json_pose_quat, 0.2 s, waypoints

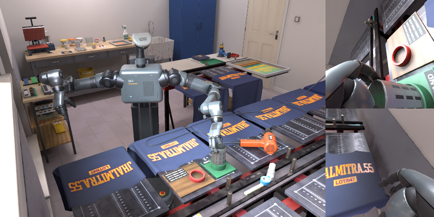R 395 -404 301, -23 33 -92, 93 -22 -31, 71, tips 17 -13 122, 29 105 124, 6 44 75, -13 40 67. L 556 435 139, 22 36 -91, -83 56 2, 67, tips 17 -6 124, 27 -89 125, 6 -90 124, -14 -43 56. Base. Camera 1681 111 937, -90 2 -44, 3 100 -2
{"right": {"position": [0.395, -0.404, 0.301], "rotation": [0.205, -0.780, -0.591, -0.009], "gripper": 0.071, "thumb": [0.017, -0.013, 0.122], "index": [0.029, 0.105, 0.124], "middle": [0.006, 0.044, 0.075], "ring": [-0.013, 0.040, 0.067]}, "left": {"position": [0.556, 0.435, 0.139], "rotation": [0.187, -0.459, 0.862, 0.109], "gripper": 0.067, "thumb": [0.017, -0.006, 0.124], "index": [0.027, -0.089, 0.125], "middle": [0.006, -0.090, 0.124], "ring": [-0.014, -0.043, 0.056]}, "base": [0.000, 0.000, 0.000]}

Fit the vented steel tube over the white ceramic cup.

{"right": {"index": [0.029, 0.105, 0.123]}, "left": {"position": [0.556, 0.435, 0.120], "gripper": 0.052, "thumb": [0.022, -0.053, 0.113], "index": [0.026, -0.065, 0.123], "middle": [0.006, -0.067, 0.120], "ring": [-0.013, -0.043, 0.056]}}
